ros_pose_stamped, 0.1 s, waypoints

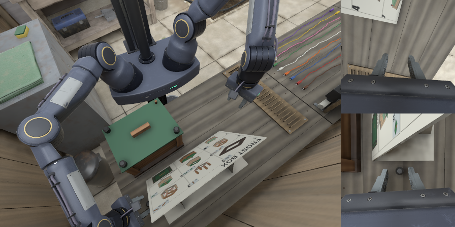R 604 -250 79, -11 42 -90, 97 25 0, 44. L 410 239 200, 0 0 -100, -94 -35 0, 44. Base. Camera 646 -93 777, -46 11 -88, 39 92 -9
right_pose: {position: {x: 0.6037, y: -0.2500, z: 0.0795}, orientation: {x: -0.598, y: -0.769, z: -0.138, w: 0.178}}
right_gripper: {position: 0.0436}
left_pose: {position: {x: 0.4101, y: 0.2386, z: 0.2005}, orientation: {x: 0.821, y: -0.571, z: 0.000, w: 0.003}}
left_gripper: {position: 0.0437}
base: {forward: 0.0000, left: 0.0000, turn_left: 0.000}

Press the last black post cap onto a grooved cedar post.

right_pose: {position: {x: 0.6039, y: -0.2502, z: 0.0798}, orientation: {x: -0.598, y: -0.769, z: -0.139, w: 0.176}}
left_pose: {position: {x: 0.4099, y: 0.2390, z: 0.2003}, orientation: {x: 0.818, y: -0.575, z: 0.001, w: 0.003}}
base: {forward: -0.0002, left: -0.0001, turn_left: 0.000}
